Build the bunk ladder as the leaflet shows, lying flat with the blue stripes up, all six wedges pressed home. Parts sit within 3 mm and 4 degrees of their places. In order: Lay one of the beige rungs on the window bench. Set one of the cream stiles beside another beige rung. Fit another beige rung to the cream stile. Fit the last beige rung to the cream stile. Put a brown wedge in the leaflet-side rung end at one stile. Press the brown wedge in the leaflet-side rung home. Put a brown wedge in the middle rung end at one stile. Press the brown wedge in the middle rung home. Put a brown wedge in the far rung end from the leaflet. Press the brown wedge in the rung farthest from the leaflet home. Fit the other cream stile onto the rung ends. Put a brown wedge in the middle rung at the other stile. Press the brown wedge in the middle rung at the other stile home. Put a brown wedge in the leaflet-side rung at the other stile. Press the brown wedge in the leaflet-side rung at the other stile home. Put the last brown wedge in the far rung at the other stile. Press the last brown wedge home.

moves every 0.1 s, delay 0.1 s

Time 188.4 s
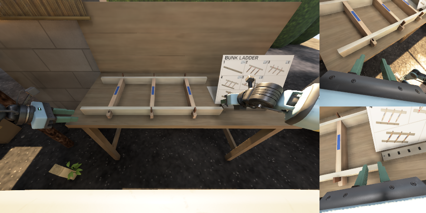C548 R597600353501577564600500498028e641543257 L406595327550571550570500429045e357543226 E500548

R552504505501500499500
R553505505502500499500
R553506504e505498487
R553505505
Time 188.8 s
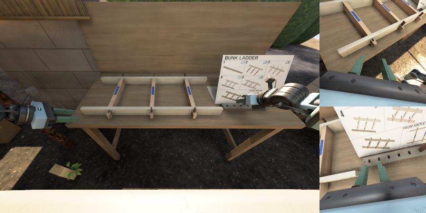C548 R620601355502576566600500498028e644544248 L406595327550571550570500429045e357543226 E500548

R553505505501501500500
R552506505
R552506505502500500500
R551506505
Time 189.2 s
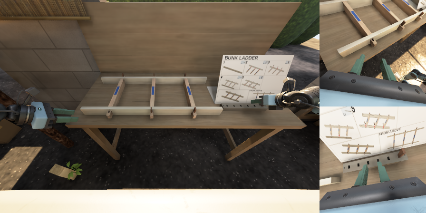C548 R646604358502574567600500497028e645545246 L406595327550571550570500429045e357543226 E500548

R549506505501500499500
R539504504
R527503502
R513501501
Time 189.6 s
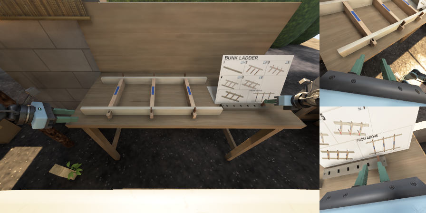C548 R663606359502574568600500498028e644547249 L406595327550571550570500429045e357543226 E500548

hold
R500500500501500500500
hold
hold
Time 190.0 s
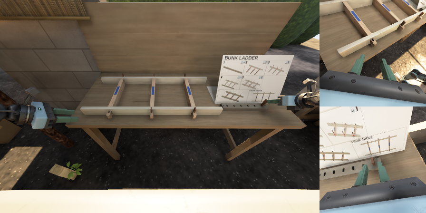C548 R667606359502573568600500498028e643548250 L406595327550571550570500429045e357543226 E500548

R500505506499500500493
R500510512
R499514515
R500513514
